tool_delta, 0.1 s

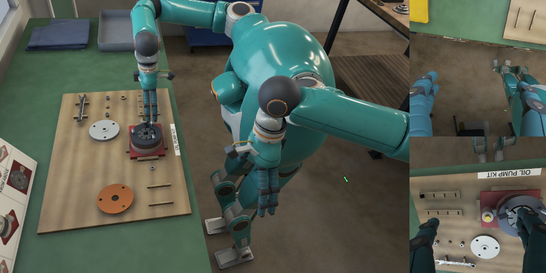R -138 692 869, -2 99 12, 19 12 -97, 126, tips 0 -74 146, 12 73 146, -12 74 147. L 149 557 439, -1 100 -1, -28 0 96, 126, tips 0 75 145, 12 -74 147, -12 -74 147. Base. Camera 822, 5 69 72, 100 -7 0

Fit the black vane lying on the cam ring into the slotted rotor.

R498505500499501510496t500507500i500491500m500492500
